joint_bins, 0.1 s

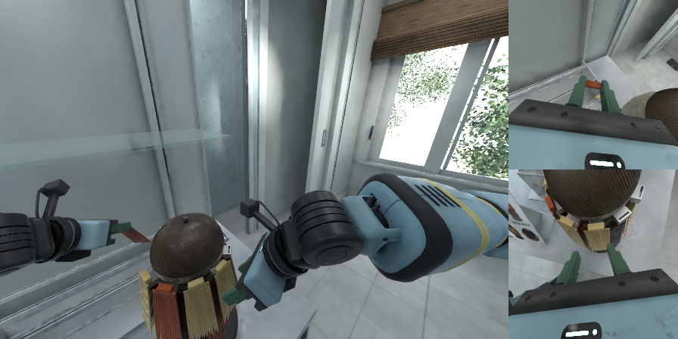R joints 130 34 -90 124 83 -57 32, 441 6 288, 28 54 -79, 89 -46 0, 50. L joints 131 69 -96 126 46 -61 -114, 577 301 323, 85 -5 -52, -7 -100 0, 27. Torso joints 391. Base. Camera 212 -7 596, 94 -7 -34, -7 -100 0

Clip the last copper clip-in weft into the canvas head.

127 123 135 118 148 127 98 127 135 134 133 132 153 128 106 34 128 128 128 128
